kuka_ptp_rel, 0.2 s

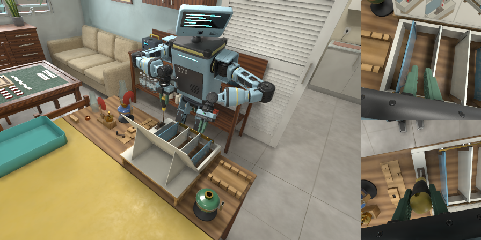R joints 100 3 -84 87 -92 96 -101, 418 59 263, 0 0 -100, -7 100 0, 32. L joints 86 78 -90 132 -135 70 62, 419 362 188, 53 11 -84, 1 -99 -13, 13. Torso joints 502. Base. Camera 1250 805 942, -65 -47 -59, -63 78 7

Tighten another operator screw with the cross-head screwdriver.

R: PTP_REL {A1 0.04, A2 0.14, A3 -0.25, A4 0.06, A5 0.12, A6 -0.26, A7 -21.79}
R: GRIP(0.0)
